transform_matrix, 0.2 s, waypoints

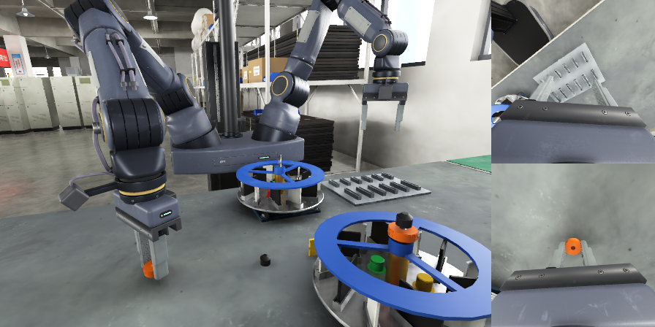R 582 -274 27, 0 0 -100, -85 -53 0, 29. L 333 366 172, 0 0 -100, 62 78 0, 77. Base. Camera 975 -228 296, -92 26 -28, 28 96 -3
right matrix: 0.528 -0.849 0.003 0.582 -0.849 -0.528 0.001 -0.274 0.001 -0.004 -1.000 0.027; gripper: 0.029
left matrix: -0.783 0.622 -0.002 0.333 0.622 0.783 -0.002 0.366 0.000 -0.003 -1.000 0.172; gripper: 0.077
base: 0.000 0.000 0.000

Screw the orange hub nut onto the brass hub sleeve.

right matrix: 0.586 -0.810 -0.006 0.571 -0.810 -0.586 -0.001 -0.256 -0.002 0.006 -1.000 0.070; gripper: 0.001
left matrix: -0.783 0.622 -0.002 0.332 0.622 0.783 -0.002 0.366 0.000 -0.003 -1.000 0.172
